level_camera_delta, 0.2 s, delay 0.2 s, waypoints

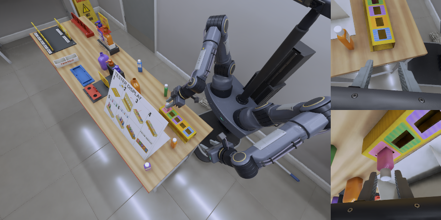R 53 729 490, -57 82 4, -6 1 -100, 31. L 237 691 234, -26 78 57, 91 0 41, 46. Base. Camera 841, 4 85 52, 100 -5 0

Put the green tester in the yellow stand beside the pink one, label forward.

R501498501501499499501 L498498499 B500500500
